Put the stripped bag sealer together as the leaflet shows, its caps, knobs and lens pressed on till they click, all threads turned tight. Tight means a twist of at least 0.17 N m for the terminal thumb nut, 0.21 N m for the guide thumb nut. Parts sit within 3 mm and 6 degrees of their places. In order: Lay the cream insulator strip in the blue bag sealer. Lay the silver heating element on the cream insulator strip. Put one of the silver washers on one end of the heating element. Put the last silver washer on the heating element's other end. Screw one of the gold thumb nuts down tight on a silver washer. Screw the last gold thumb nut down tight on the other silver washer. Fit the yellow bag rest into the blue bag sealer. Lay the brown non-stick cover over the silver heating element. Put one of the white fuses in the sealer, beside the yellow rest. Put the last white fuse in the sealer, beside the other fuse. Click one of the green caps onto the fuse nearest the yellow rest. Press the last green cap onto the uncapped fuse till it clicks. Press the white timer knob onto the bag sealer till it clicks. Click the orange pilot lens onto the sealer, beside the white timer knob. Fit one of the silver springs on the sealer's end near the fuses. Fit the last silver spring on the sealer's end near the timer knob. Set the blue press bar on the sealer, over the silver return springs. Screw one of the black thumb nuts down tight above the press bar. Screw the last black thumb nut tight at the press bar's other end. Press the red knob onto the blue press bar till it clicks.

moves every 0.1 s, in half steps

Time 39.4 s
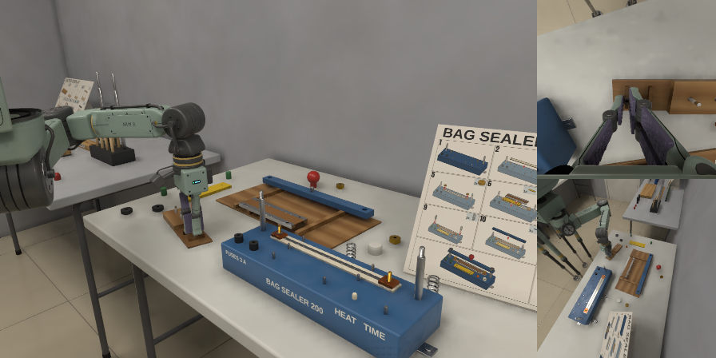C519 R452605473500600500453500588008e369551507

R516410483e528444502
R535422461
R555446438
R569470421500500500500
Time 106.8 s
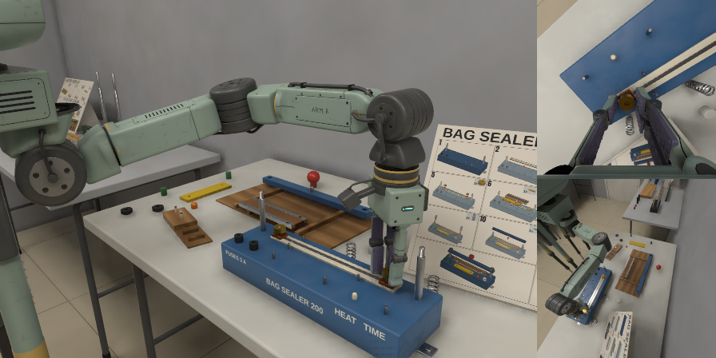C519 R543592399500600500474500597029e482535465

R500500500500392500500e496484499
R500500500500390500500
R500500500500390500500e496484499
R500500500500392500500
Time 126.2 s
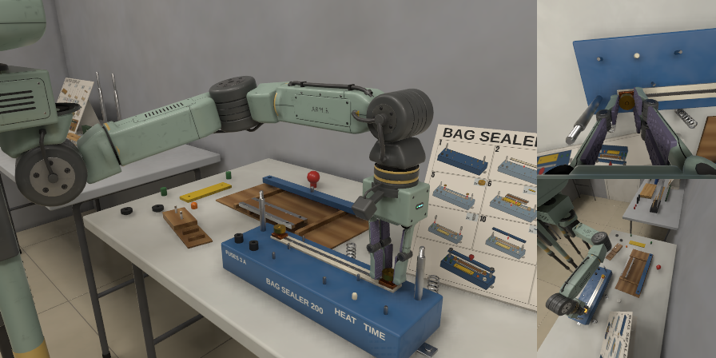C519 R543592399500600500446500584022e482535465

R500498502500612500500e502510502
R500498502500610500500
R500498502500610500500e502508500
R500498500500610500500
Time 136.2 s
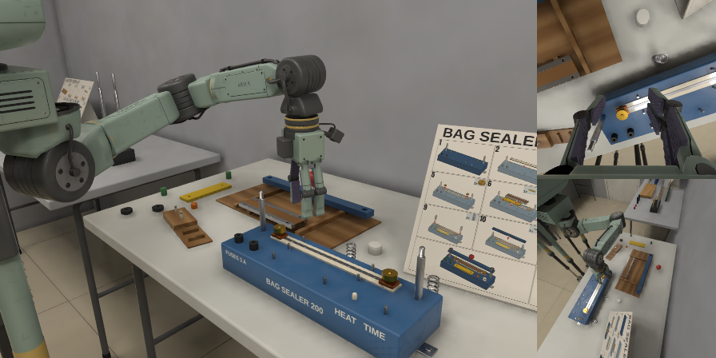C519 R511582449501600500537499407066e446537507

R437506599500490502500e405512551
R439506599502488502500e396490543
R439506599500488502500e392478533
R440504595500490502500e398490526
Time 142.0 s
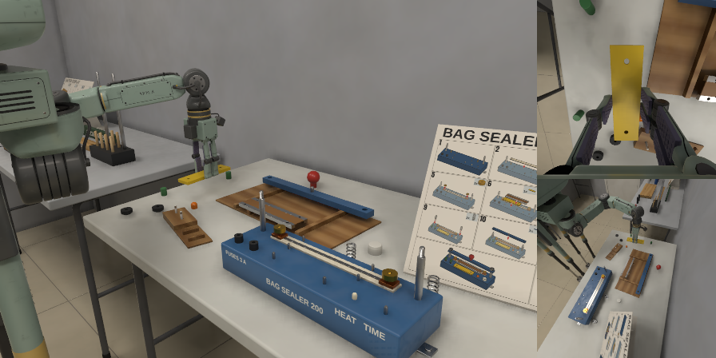C519 R450593540500600501576500435043e365544514

R523480397500468502500e500484498
R524488393498468500500e500484498
R525494389498468500500e506478499
R524494391498468500500e514476501
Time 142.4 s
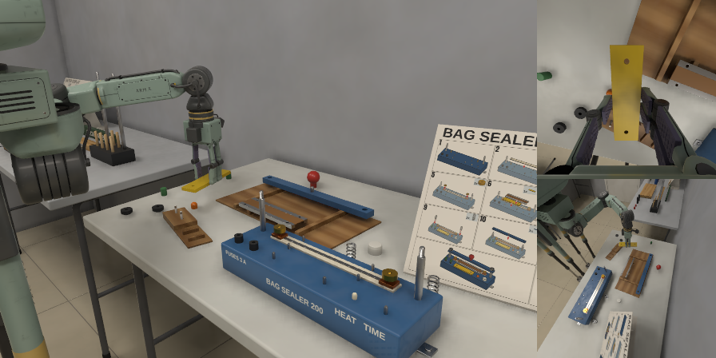C519 R455590518500600501588501453043e365540514

R525494389498466500500e520478504
R525494389498466500500e527476506
R524494391498468500500e535472508
R525492387498466500500e543466508
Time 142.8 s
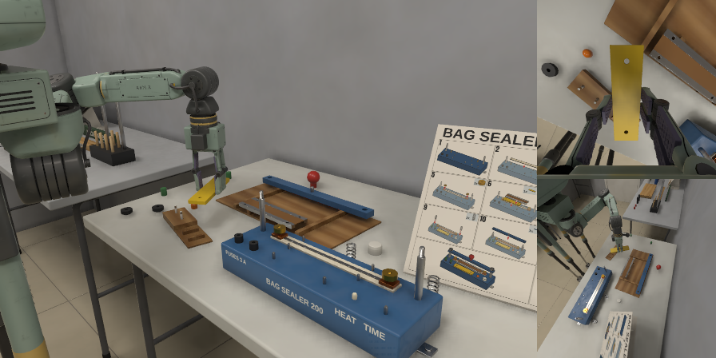C519 R460589496500600501597501475043e370534514

R525492387498466500500e552464507
R525494389498466500500e560460505
R525494389498466500500e569456503
R527492387498466500500e582474510
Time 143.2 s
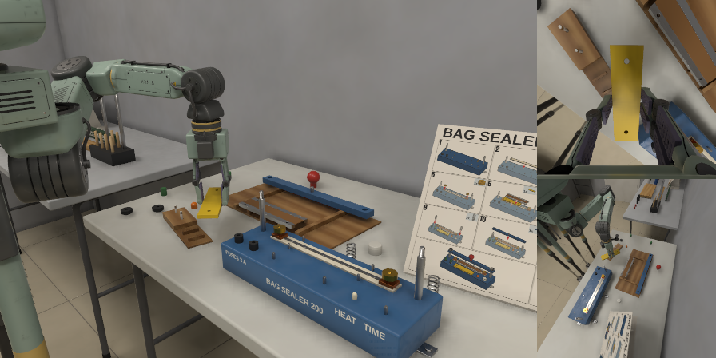C519 R464587473500600501600500500043e383525515

R528492392498468500500e594490511
R532492392496468499500e609502508
R538492396498468500500e621502500
R544492393498466500500e637510493
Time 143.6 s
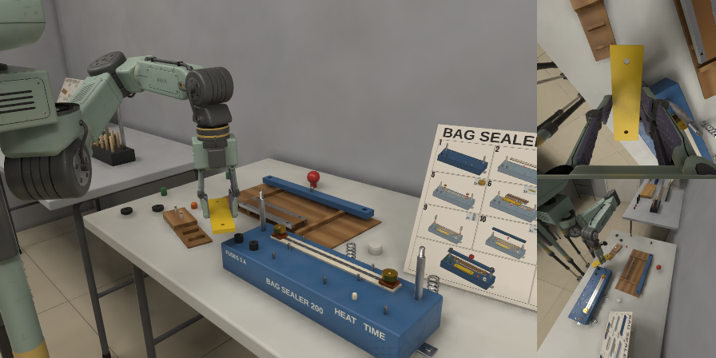C519 R471586451500600501597500523043e405524516

R552494397498466500500e638502479
R556494404498466500500e634508470
R565492412498466500500e624498458
R574492418498468498500e618504450
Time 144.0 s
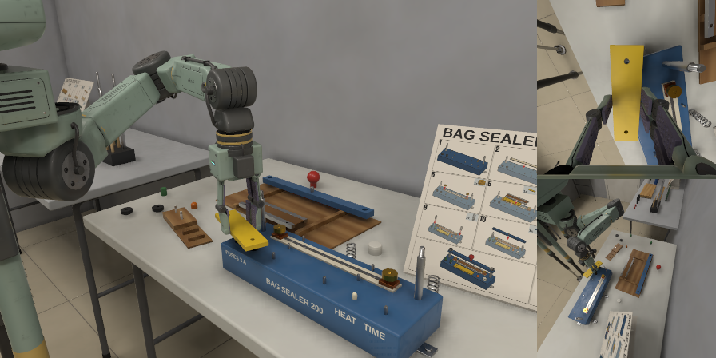C519 R483584432499600500589501546043e433524510

R582494426500470498500e610510447
R587496431500472498500
R588500438500472500500
R582504444498474498500
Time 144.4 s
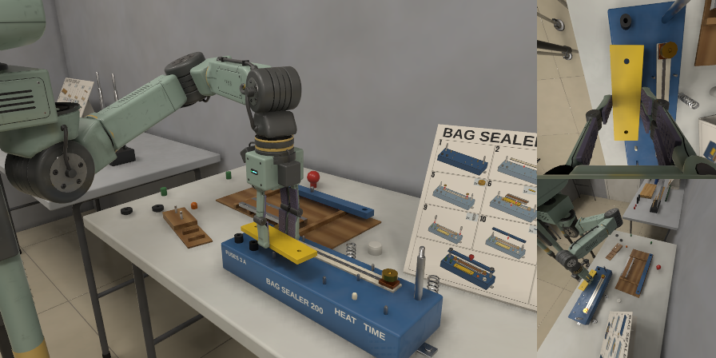C519 R498584419499600500580501561043e454525497

R560516460498482498500
R536526477498490498500e526502475
R514520493500496498500e508500492
hold
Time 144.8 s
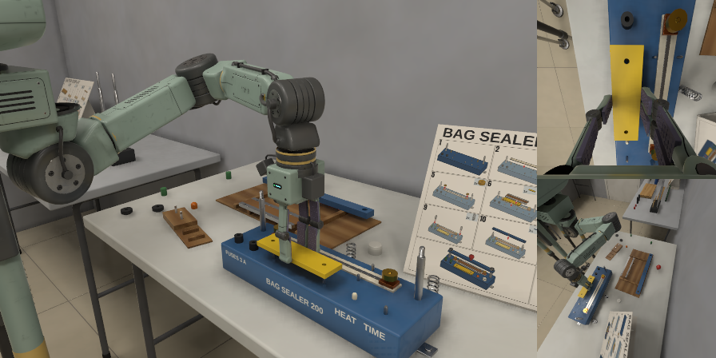C519 R507588413500600500574500568043e462525491

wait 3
R500500500
hold
hold
R500510500500498500500
R500520500
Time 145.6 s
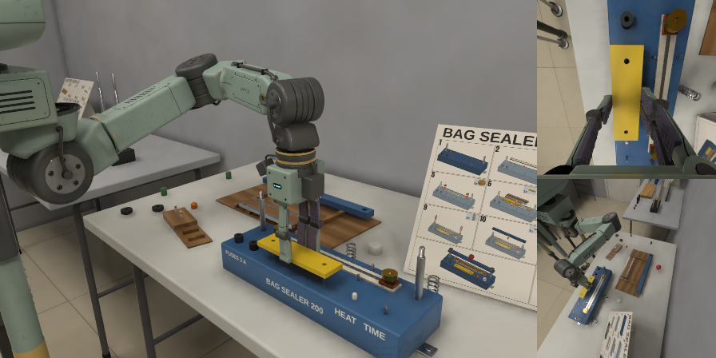C519 R507588413500600500573500568043e462526491

R500524500
R502522502
R500522502
R500522500
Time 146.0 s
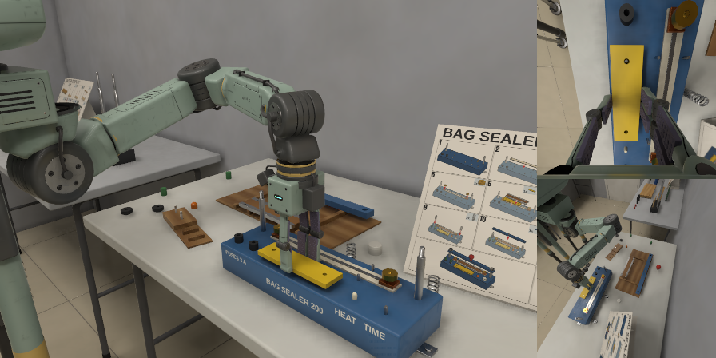C519 R507593413500600500573500568043e462528491

R500514500
R500506500
hold
hold
R500502500498500500510
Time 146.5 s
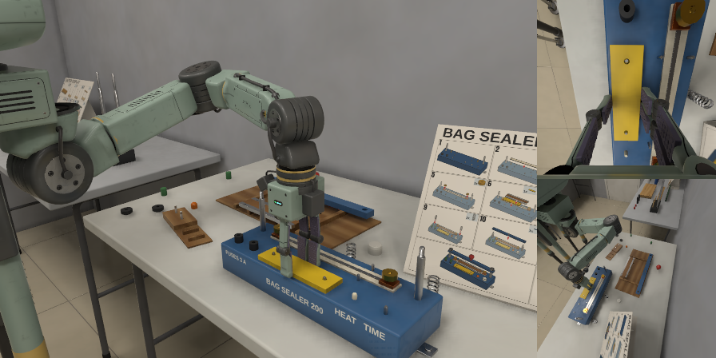C519 R507595413500600500573500568043e463529491

R500502500500500500506
hold
hold
R500490500
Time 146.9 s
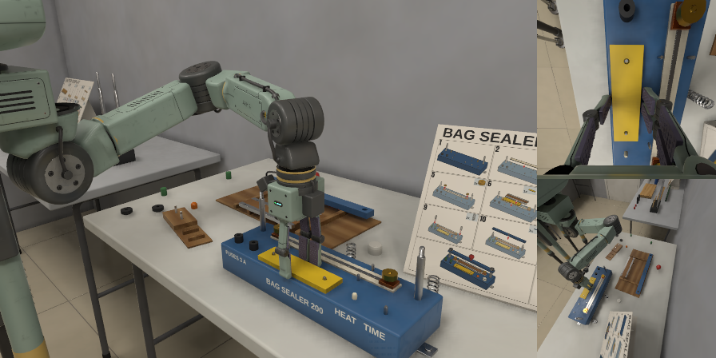C519 R507595413500600500573500568049e463529491

R500472502e491482502
R502452519e482476508
R505438544e466476523
R509448572498500500527e453486537
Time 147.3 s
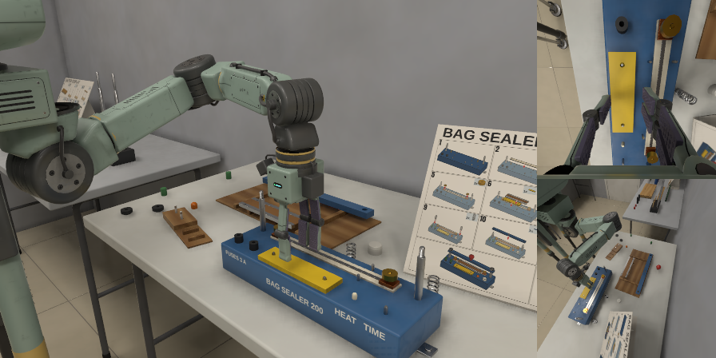C519 R507588415500600500573500568049e459526493

R510470594500502500500e445498545
R510492605e442510549
R509500608e443516547
R507500606500502500500e443516543
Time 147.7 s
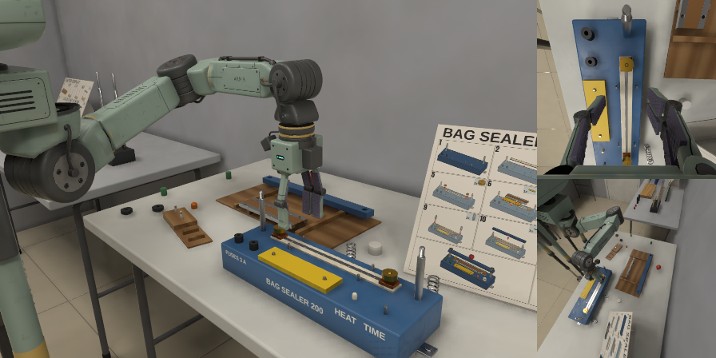C519 R509583437500600500574500567070e447527503

R500500609e440514540
R495500605e439512536
R488502608e437512533
R482502607502502500500e436512531
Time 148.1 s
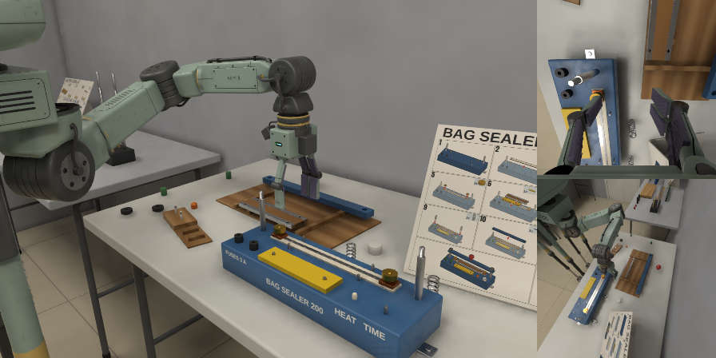C519 R509583459500600499574500567076e435530511

R474500607e432510528
R469500602e433512524
R465500603500502500500e432514522
R463504602e430514519
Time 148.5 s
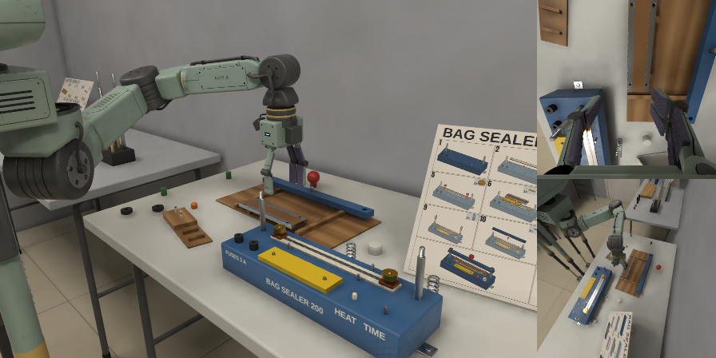C519 R503583481500600499575500566076e420533517

R464510598e437514515
R470518581
R480528553
R492526527
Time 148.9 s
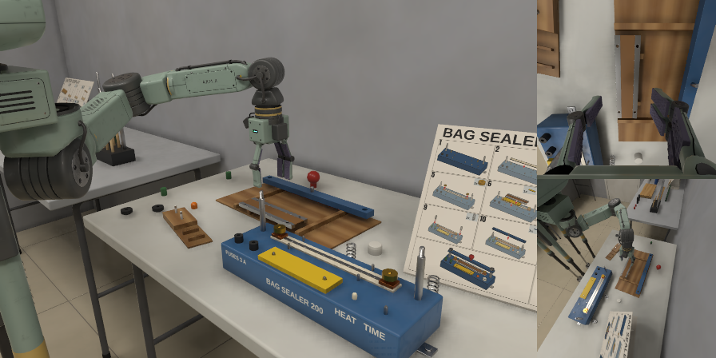C519 R497586498500600499576500566076e410537519

R498514508
hold
hold
hold
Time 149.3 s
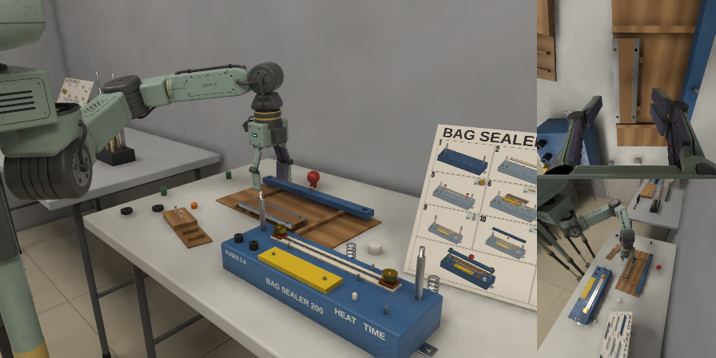C519 R497588499500600500576500565076e409537520

hold
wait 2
R500520500
R498544498
R498568498e497530505
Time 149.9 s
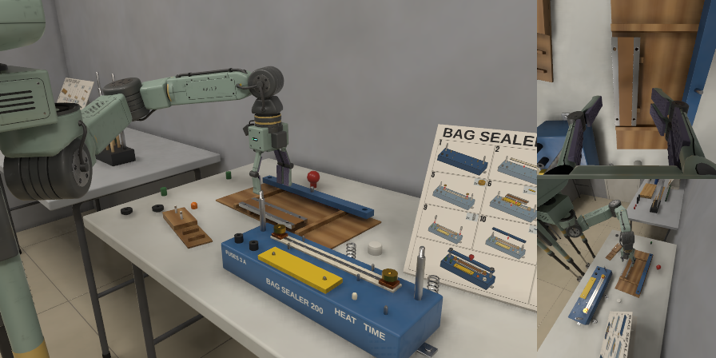C519 R497591499500600500576500565076e409540520

R498578500e499528504
R498562500e497524503
R500544500e502524502
R500520500
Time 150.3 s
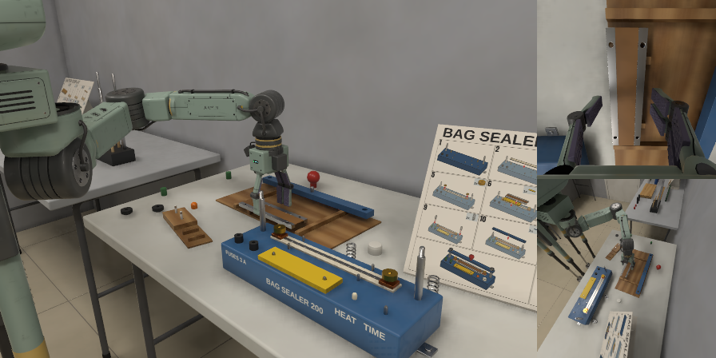C519 R496605499500600500576500565076e409545521

hold
hold
R500498500500500500471
hold
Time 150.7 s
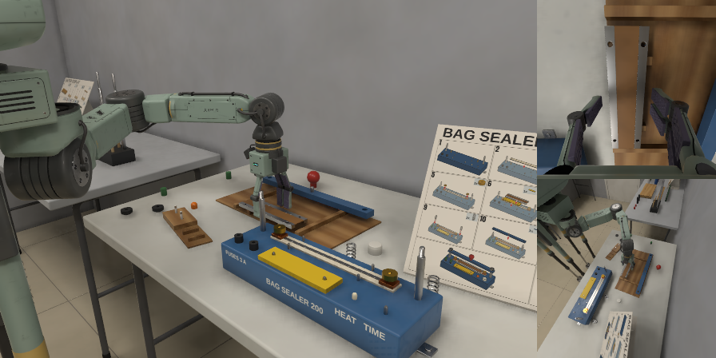C519 R496606499500600500576500565076e409546521

hold
hold
hold
hold
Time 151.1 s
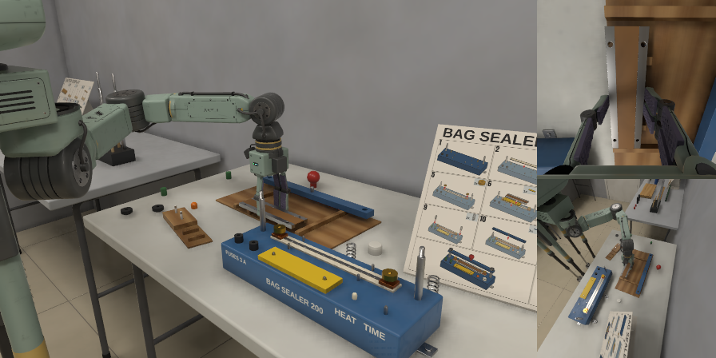C519 R496606499500600500576500565053e409546521

hold
hold
R500500498500500500492
hold
